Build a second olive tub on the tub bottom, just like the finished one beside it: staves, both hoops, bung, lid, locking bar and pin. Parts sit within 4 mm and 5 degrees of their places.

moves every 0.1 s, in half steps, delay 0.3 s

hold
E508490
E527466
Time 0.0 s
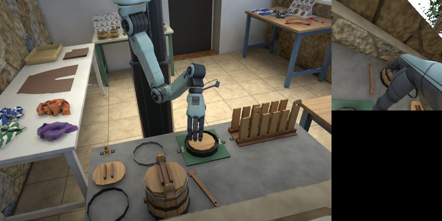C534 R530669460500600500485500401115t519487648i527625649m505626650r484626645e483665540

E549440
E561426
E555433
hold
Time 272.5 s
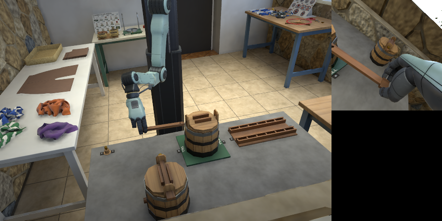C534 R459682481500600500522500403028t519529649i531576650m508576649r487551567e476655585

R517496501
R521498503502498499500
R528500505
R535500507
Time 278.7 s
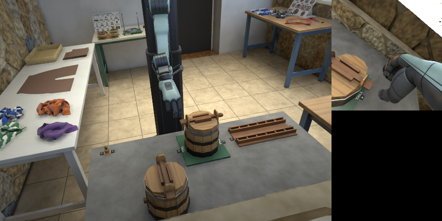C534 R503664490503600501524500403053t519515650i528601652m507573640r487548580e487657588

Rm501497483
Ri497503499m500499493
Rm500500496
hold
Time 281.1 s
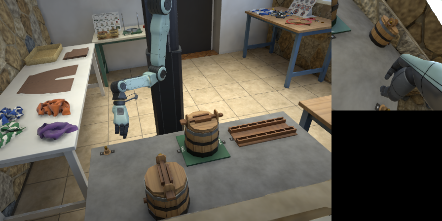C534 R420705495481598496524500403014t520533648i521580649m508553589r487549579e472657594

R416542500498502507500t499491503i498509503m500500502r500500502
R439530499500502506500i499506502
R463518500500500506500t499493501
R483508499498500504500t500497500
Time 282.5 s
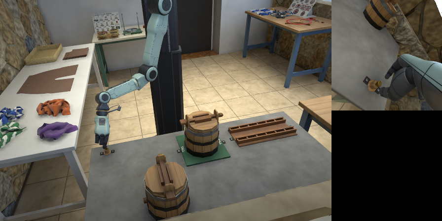C534 R397718496475597494522500402017t519531649i520582650m508552589r487549580e460653587

R501524502
R501516502
hold
R500502500
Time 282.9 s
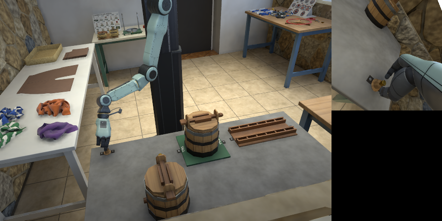C534 R397723496475597494522500402017t519531649i520582650m508552589r487549580e460653587

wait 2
Rt500502500i500498500
Rt500506500i500494500
hold
Rt500505500i501494500
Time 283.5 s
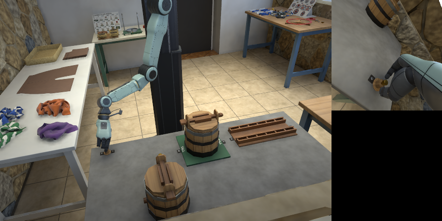C534 R397724496475597494522500402017t519531649i520581650m508552589r487549580e460653587

Rt500504500i501494500
Rt500504500i501494500
Rt500504500i501494500
Rt500502499i500496499
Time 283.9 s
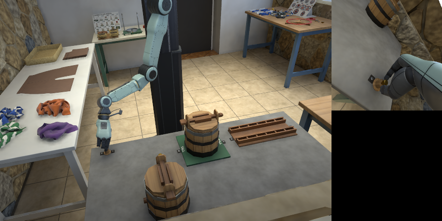C534 R397724496475597494522500402006t520538649i521573651m508552589r487549580e460653587

Rt501507498i501492497m500500498r500500498
Rt501512496i502488495m500500496r500500496
Rt501513496
Rt501513496i502487496m500500496r500500496
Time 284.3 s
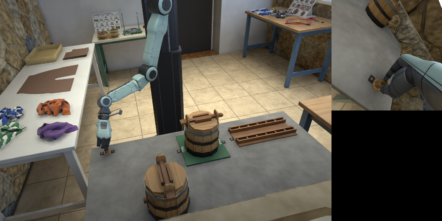C534 R397724496475597494522500402005t520538649i521571651m508552589r487549579e460653587

Rm500500496r500500497
Rm500500496r500500497
Rt501512497m500500496r500501497
R500498500
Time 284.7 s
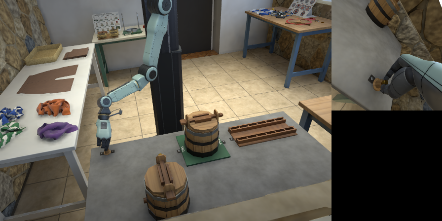C534 R397724496475597494522500402003t520540648i521571650m508553583r487549574e460653587

R500490500m500500496r500501497
R500478500
R503464500m500501497r500501497
R507452502
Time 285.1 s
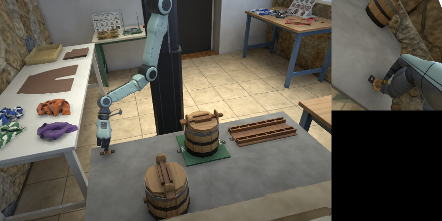C534 R397724496475597494522500402003t519539648i521571650m508553579r487550571e460653587

R518446506
R535444510
R561448514
R582452517501498502500
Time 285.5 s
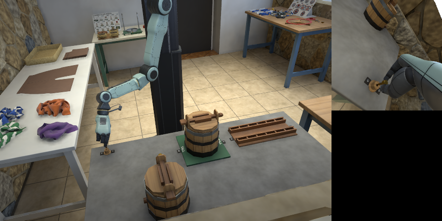C534 R399714496475597494522499402004t519539648i521571650m508554576r487551568e463654589

R598458520
R605460519
R606460518
R605460516502498499500
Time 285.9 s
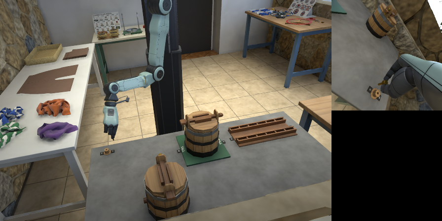C534 R416702500474596494523500403004t519539648i521571650m508554576r487551568e474658598

R607462515
R608462514500498500500
R607462512
R608462511
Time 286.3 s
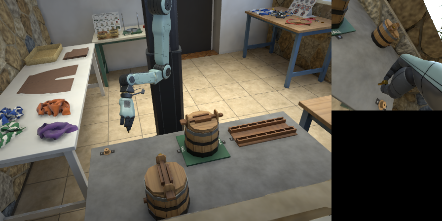C534 R440693504474596494523500403004t519539648i521571650m508554576r487551568e484660608

R607462509
R607462509
R609460508
R607462506
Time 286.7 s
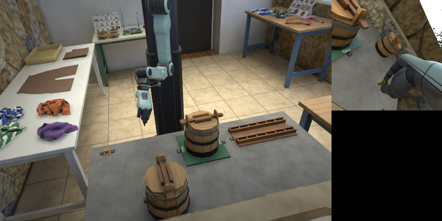C534 R464685507473596493524500403004t519539648i521571650m508554576r487551568e488660616

R606464505500498497500
R606464505
R608464504
R608464501
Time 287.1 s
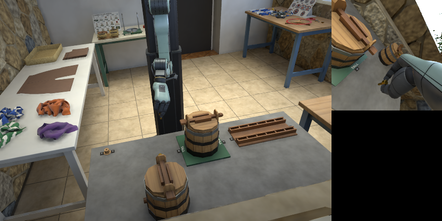C534 R488676508473596493524500403004t519539648i521571650m508554576r487551568e487660616

R609464502
R611466501
R612468500
R611470498502500499500
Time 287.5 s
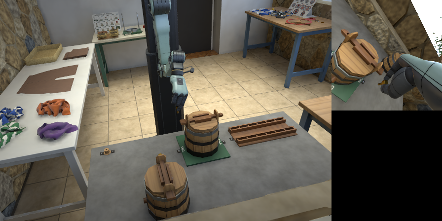C534 R515667509473596493524500403004t519539648i521571650m508554576r487551568e489660608

R612476497
R613482494
R606492492500502497500
R596506490
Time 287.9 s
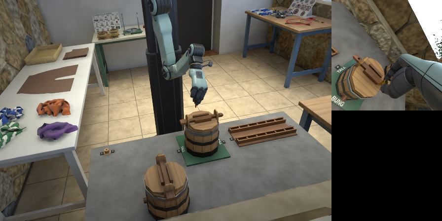C534 R537661509473596493524500403004t519539648i521571650m508554576r487551568e500657596

R575524487
R548538486500500497500
R524538488
R506530492
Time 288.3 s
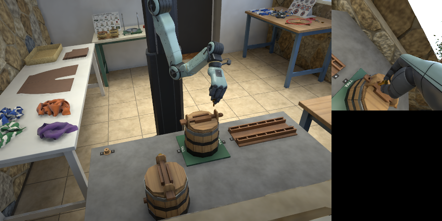C534 R559664506473596494523500403004t519539648i521571650m508554576r487551568e511654589

R499518496
R499508498
R500502500499500498500
hold
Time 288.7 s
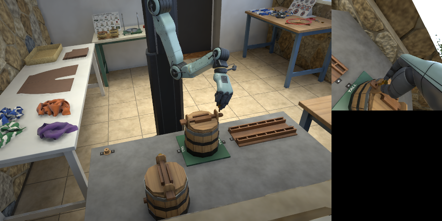C534 R561669505474596494523500403004t519539648i521571650m508554576r487551568e511654590

R498500501
hold
hold
hold
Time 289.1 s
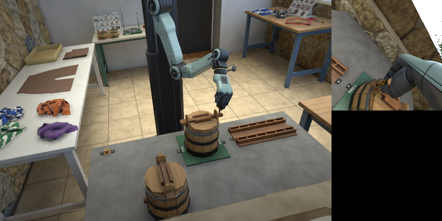C534 R561670505475597494523500403004t519539648i521571650m508554576r487551568e511654590

R500502500
R500504500
R497508500499502498500
R497510500
R498514501
R498518501
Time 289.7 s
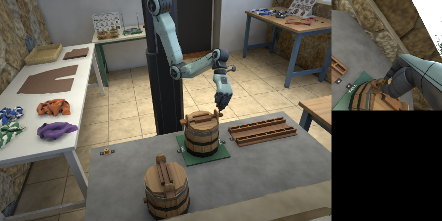C534 R561671505475597494522499402004t519539648i521571650m508554576r487551568e510654591

R500520500
R500520500t502513496r500501499
R501518502
R501518502
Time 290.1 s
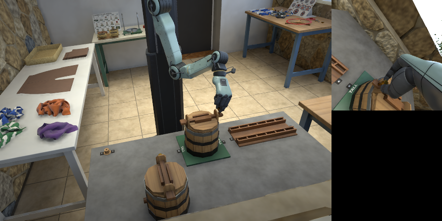C534 R561675505475597494522499402004t519539648i521571650m508554576r487551568e509655592

R502512499
R502508499
hold
hold
